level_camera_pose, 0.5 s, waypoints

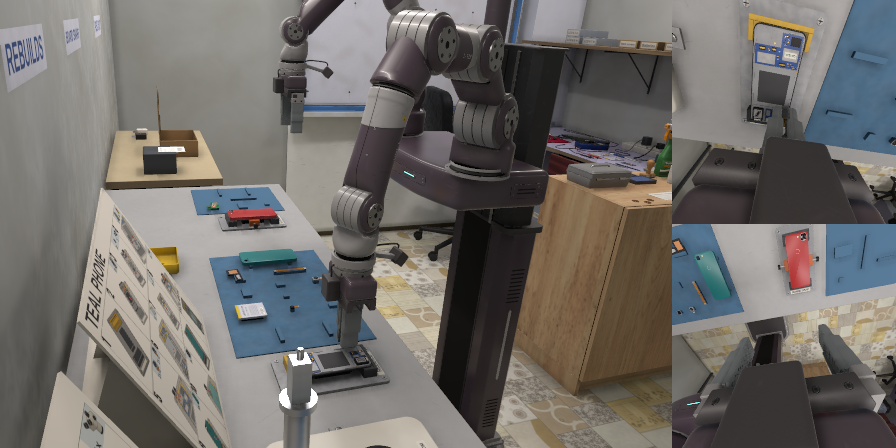R -99 250 1360, 0 100 0, -32 0 95, 94. L 48 486 762, 0 100 0, -32 0 95, 8. Base. Camera 534, 2 35 94, 100 -6 0
R475563590500600500468500595094 L512622441500600500468500595008 B500500500

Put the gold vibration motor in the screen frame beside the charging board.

L512625441500600499468501595008
